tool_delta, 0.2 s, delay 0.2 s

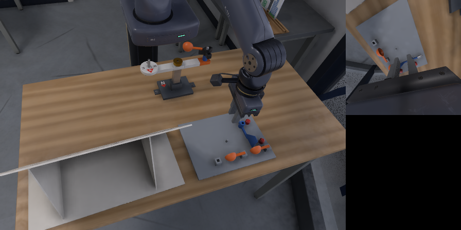R 220 545 387, 1 100 2, -16 -1 99, 22. Base. Camera 665, 6 82 57, 100 -7 0

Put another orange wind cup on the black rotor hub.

R481422533501500486500 B500500500
